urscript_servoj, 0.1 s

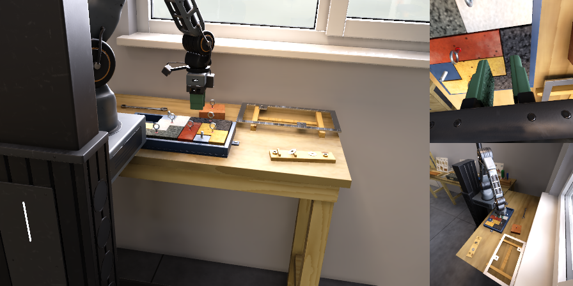R joints 36 22 127 -1 31 -128, 347 -213 101, 0 -1 -100, 100 4 0, 24. Torso joints 515. Base. Camera -794 -443 497, 90 14 -41, 17 -99 4
servoj([0.6352, 0.3792, 2.2122, -0.0112, 0.5424, -2.2381])
rq_move(190)
set_torso([0.515])
set_base([0.000, 0.000, 0.0000])

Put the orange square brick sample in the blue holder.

servoj([0.5687, 0.4914, 2.0153, 0.0030, 0.6309, -2.2272])
set_base([0.000, 0.000, 0.0004])
